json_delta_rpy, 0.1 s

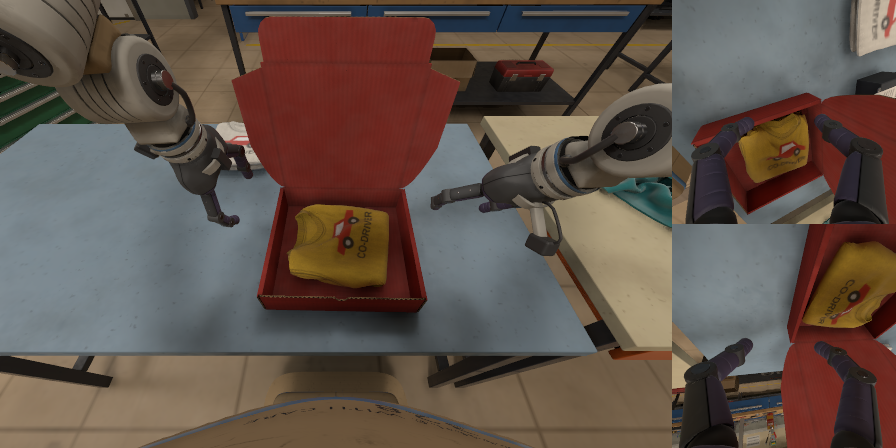R 386 -210 169, 47 18 -87, -7 98 16, 73, tips 0 -45 146, 0 44 147. L 419 168 161, 33 -9 -94, 93 -16 34, 71, tips 0 44 146, 0 -43 147. Base. Head 0 52. Camera 104 -1 484, 61 0 -79, 0 -100 0

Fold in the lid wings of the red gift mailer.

{"right": {"position": {"x": 3.5, "y": 0.5, "z": 2.1}, "rotation": {"roll": 0.0, "pitch": -1.1, "yaw": 0.2}, "grip": 0.59}, "left": {"position": {"x": 2.4, "y": -0.3, "z": 2.2}, "rotation": {"roll": 1.4, "pitch": -1.5, "yaw": -1.8}, "grip": 0.58}}
